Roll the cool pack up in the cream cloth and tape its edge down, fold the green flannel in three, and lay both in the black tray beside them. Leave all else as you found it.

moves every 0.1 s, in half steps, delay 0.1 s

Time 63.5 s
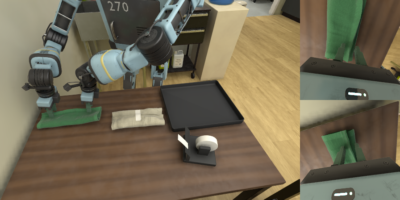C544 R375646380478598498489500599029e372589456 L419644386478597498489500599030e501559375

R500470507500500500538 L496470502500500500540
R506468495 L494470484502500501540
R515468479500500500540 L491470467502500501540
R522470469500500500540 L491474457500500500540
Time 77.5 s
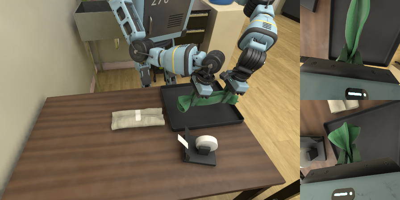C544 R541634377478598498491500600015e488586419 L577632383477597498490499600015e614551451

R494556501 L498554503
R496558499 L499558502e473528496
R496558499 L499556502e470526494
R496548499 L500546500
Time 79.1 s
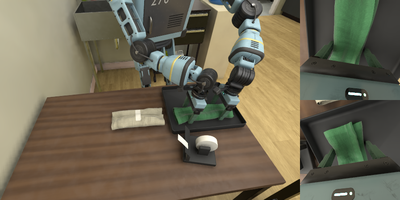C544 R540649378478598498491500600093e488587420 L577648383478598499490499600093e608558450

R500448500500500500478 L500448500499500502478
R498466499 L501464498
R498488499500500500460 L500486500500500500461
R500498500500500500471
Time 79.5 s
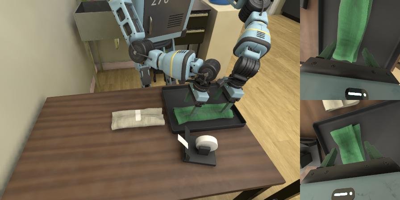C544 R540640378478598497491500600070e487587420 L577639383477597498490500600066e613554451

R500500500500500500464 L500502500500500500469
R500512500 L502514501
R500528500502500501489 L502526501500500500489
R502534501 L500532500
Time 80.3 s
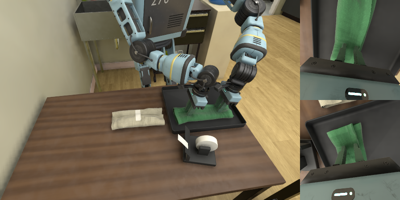C544 R540648378478597498491500600024e488587420 L577647383477597498490500600024e608559451

hold
hold
hold
R500472500 L500476500e512478496
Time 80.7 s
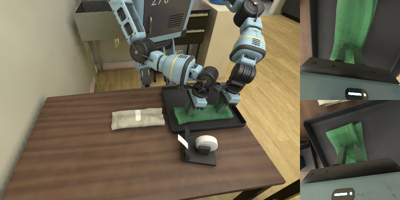C544 R540649378478598498491500600024e488587420 L577647383477597498490500600024e608559451

R497444501500500500506 L502452501e527464497
R484440499499500497500 L507442500
R465458498499500497516 L517450504502500497540
R439474494502500494500 L538450505502498487540
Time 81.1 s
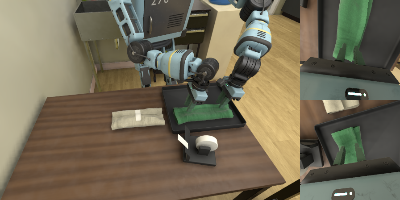C544 R536637378480598497491501600044e483589420 L579636384479598498490500600029e614552451

R412490493501500491518 L561450506503494478540
R399500491502500490500 L575454511504494473540
R399500491502500490518 L572458511504494473540e527454504
R401498492502500490500 L546474507503496482538e514468500
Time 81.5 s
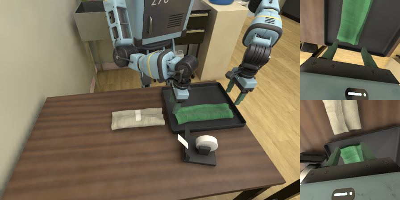C544 R516636376487599498490500600076e462595422 L593626386497600500486500599087e621542452

R401500492502498490518 L516492501
R400498489501498488500
R402500491501500491518
R401500492501500491500e420498527
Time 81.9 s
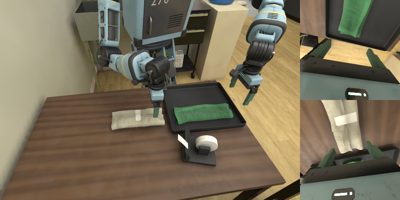C544 R494635374495600499489500599108e442597426 L596625386500600500486500599110e621540452

R408498492502500490500
R445498496
R482500497
hold
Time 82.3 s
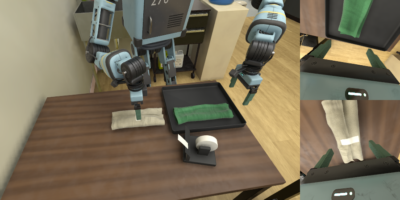C544 R481635373500600500489500599110e432596430 L595625386500600500486500599110e621540452

hold
R500530493
R502560487
R502568490
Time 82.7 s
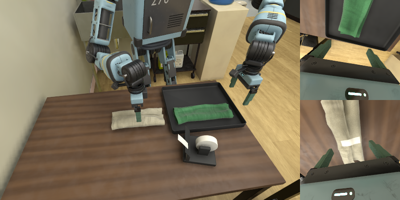C544 R481642372500600500489500599110e432596430 L595625386500600500486500599110e621540452

R502560494498500499495
R501548498
R500534500500500500495
R501516498
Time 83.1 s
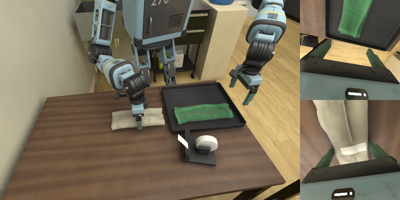C544 R481652371500600500489500599101e434597431 L595625386500600500486500599110e621540452

R501504498500500500495
hold
R500500500500500500495
hold
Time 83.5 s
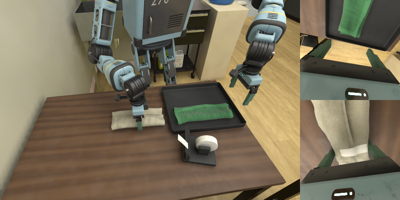C544 R481653371500600500489500599091e434597431 L596625386500600500486500599110e621540452

R500500500500500500495
hold
R500500500500500500495
hold
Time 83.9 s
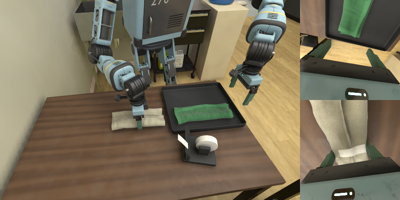C544 R481653371500600500489500599081e434597431 L596625386500600500486500599110e621540452

R500500500500500500495
R500500500
R500500500500500500495
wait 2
R500470500
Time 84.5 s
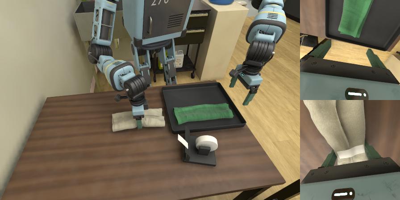C544 R481653371500600500489500599079e434597431 L596625386500600500486500599110e621540452

R500440500
R502428501
R508434506500500500500
R534450518e521504498
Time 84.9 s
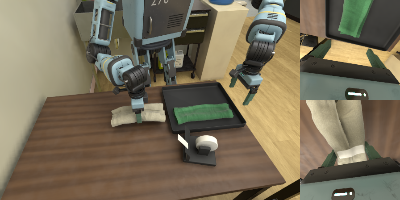C544 R482639372500600500489500599079e432596429 L595625386500600500486500599110e621540452

R560470532e541512504
R580486543e553516508
R591496548
R594498550
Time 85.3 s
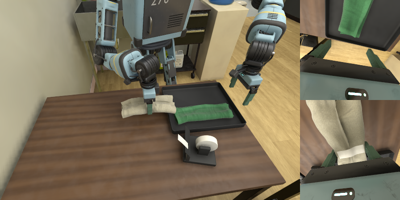C544 R498635380500600500489500599079e443599430 L596625386500600500486500599110e621540452

R597498550
R594500550500498500500
R594498550
R594498550
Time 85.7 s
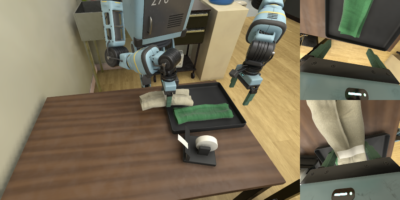C544 R520635391500600500489500599079e458601432 L596625386500600500486500599110e621540452

R596498552
R594498550
R593500552
R591502551e573488524
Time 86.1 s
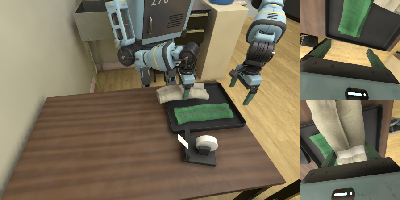C544 R541636402500600500489500599079e474600435 L596625386500600500486500599110e621540452

R585508546e568486525
R560524532
R532542517
R513554506
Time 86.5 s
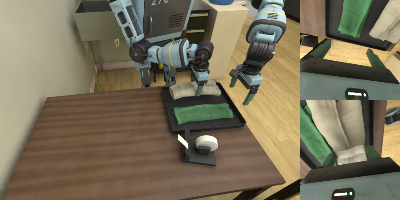C544 R554641410500600500489500599079e485597439 L596625386500600500486500599110e621540452

R502558501
R499546502
R500528500
R498512499
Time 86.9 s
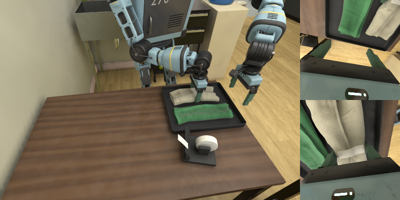C544 R555651410500600500489500599079e484598440 L596625386500600500486500599110e621540452

hold
hold
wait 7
R500500500499500502510
R502500501499500502518
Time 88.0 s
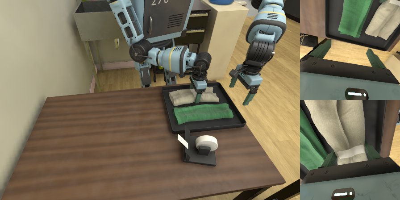C544 R554652410500600500489500599079e484598440 L596625386500600500486500599110e621540452

hold
R500498500
R498488499
R498476499
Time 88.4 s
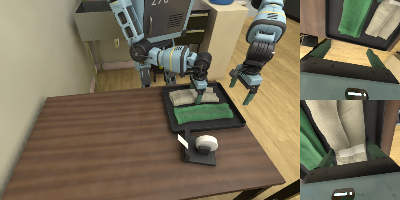C544 R555651410499600500489500599097e485598440 L596625386500600500486500599110e621540452

R500458500
R500444500
R492436502
R481440506500500500507
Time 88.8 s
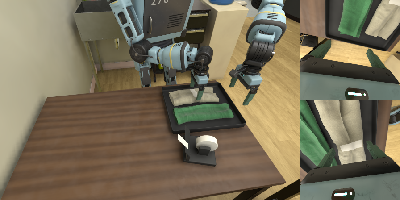C544 R554641410500600500489500599097e485597439 L596625386500600500486500599110e621540452

R474452509
R473462511
R474468509
R475468507500500500506e463494445
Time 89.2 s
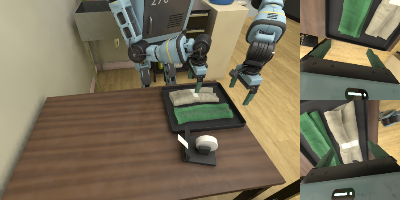C544 R549630412500600500489500599104e481599440 L595625386500600500486500599110e621540452

R463456511e434474381
R444444515e425454363
R452456513e448458406
R480484508e482480463
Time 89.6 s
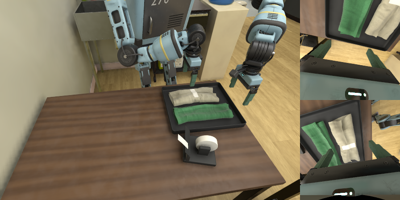C544 R540620415501600499489501599110e468592417 L595625386500600500486500599110e621540452

R498498503502500501500
hold
hold
R500500500
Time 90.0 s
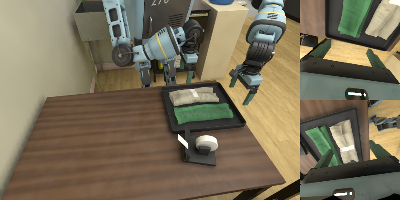C544 R539619415500600500489500599110e467591416 L596625386500600500486500599110e621540452

hold
hold
hold
hold
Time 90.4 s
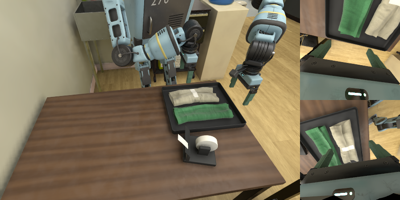C544 R539619415500600500489500599110e467591416 L596625386500600500486500599110e621540452

hold
hold
hold
hold
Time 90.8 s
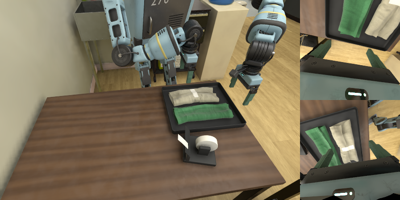C544 R539619415500600500489500599110e467591416 L596625386500600500486500599110e621540452

done
